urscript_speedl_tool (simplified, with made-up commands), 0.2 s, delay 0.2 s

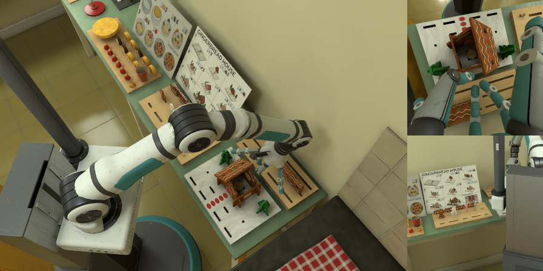R 139 1201 561, -40 92 -1, 52 24 82, 17, tips 0 -16 147, 113 -36 129, 10 13 147, -10 13 147, -112 -36 130. Base. Camera 1370, -5 86 50, 100 6 0

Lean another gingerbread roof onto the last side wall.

speedl(in_tool([-0.027, 0.030, -0.012, 0.20, -0.30, -1.04]), a=5)
rq_move(227)
set_thumb([0.000, 0.000, 0.000])
set_index([0.000, 0.000, 0.000])
set_middle([0.000, 0.000, 0.000])
set_ring([0.000, 0.000, 0.000])
set_little([0.000, 0.000, 0.000])
set_base([0.000, 0.000, 0.00])
